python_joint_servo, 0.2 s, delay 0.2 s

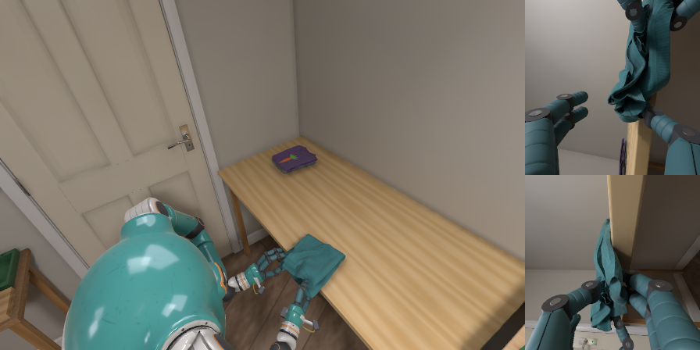R joints 44 48 -79 111 -81 -56 -64, 439 -47 760, 85 53 7, 8 1 -100, 2, tips 0 -13 143, 12 6 144, -12 6 145. L joints 44 38 -84 115 -78 -85 99, 417 65 800, 97 -16 18, 18 0 -98, 65, tips 0 42 146, 12 -40 147, -12 -41 147. Torso joints 408. Base. Camera 113 -489 1654, 36 72 -59, 85 -52 -12
right.servo_j([0.771, 0.839, -1.376, 1.942, -1.415, -0.979, -1.120])
right.gripper.move(0.002)
right.move_thumb(0.000, -0.013, 0.143)
right.move_index(0.012, 0.006, 0.144)
right.move_middle(-0.012, 0.006, 0.145)
left.servo_j([0.766, 0.668, -1.459, 2.005, -1.367, -1.490, 1.731])
left.gripper.move(0.065)
left.move_thumb(0.000, 0.042, 0.146)
left.move_index(0.012, -0.040, 0.147)
left.move_middle(-0.012, -0.041, 0.147)
torso.move(0.408)
base.move(0.000, 0.000, 0.000)

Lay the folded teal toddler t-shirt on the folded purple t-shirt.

right.gripper.move(0.000)
right.move_thumb(0.000, 0.006, 0.134)
right.move_index(0.012, -0.010, 0.136)
right.move_middle(-0.012, -0.010, 0.136)
left.servo_j([0.751, 0.721, -1.456, 2.022, -1.379, -1.481, 1.768])
left.gripper.move(0.037)
left.move_thumb(0.000, 0.027, 0.144)
left.move_index(0.012, -0.026, 0.147)
left.move_middle(-0.012, -0.026, 0.147)
